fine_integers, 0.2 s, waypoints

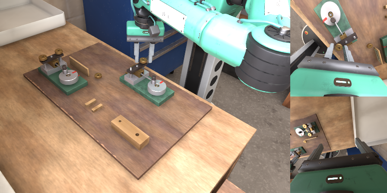R 573 -368 285, 0 0 -100, 0 -100 0, 110. L 388 60 96, 0 -1 -100, 77 -63 0, 34. Camera 849 528 518, -53 -52 -67, -73 68 5
57323,-36765,28457,-31413,5,39,11000,38793,5971,9645,28360,13425,-77,3365

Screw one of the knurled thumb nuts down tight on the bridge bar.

57343,-36763,28412,-31419,2,29,11000,38788,5965,9692,28301,13550,-48,3365
